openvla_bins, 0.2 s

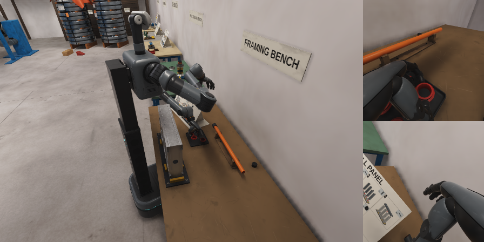R 175 -234 1420, 5 82 57, 73 -42 54, 96, tips 16 -18 119, 30 111 121, 6 112 122, -18 111 118. L 99 132 1444, -23 97 4, -94 -23 24, 23, tips 17 -19 108, 26 -73 109, 6 -44 67, -13 -41 60. Base. Camera 984, -3 -82 -57

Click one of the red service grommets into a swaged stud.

128 122 124 128 128 128 255 128 128 128 128 128 128 128 128 128 128 128 128 128 122 124 128 128 128 22 128 128 128 128 128 128 128 128 128 128 128 128 128 128 128
